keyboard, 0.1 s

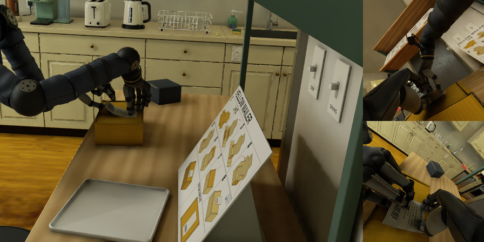R -140 473 1339, 0 100 1, 18 -1 98, 29, tips 15 25 124, 21 69 125, 4 69 125, -12 72 122, -28 74 109. L -216 447 1331, 86 50 8, -50 87 -5, 21, tips 15 -26 124, 24 -62 126, 6 -62 125, -10 -41 63, -22 -40 57. Base. Camera 1425, 2 35 94, 100 -5 0

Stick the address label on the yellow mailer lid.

R> z2 L> x1
